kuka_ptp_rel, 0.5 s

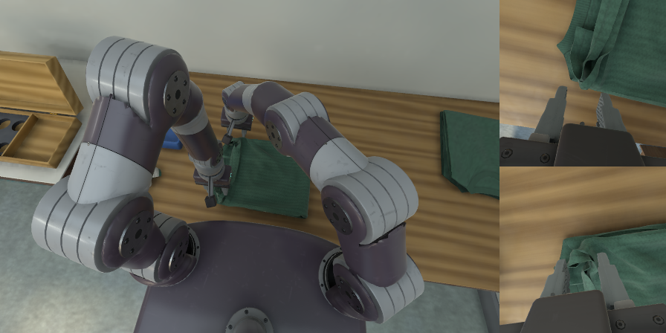R joints -37 39 46 44 -6 38 41, 502 124 97, 21 8 -97, 1 -100 -7, 38. L joints -11 -1 53 119 -1 8 12, 278 148 101, 1 0 -100, 1 -100 0, 40. Torso joints 734. Base. Head 8 62. Camera 6 10 791, 46 7 -88, 14 -99 0

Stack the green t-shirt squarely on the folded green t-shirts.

R: PTP_REL {A1 -0.02, A2 -0.05, A3 0.03, A4 0.03, A5 -0.02, A6 -0.02, A7 0.03}
R: GRIP(40.8)
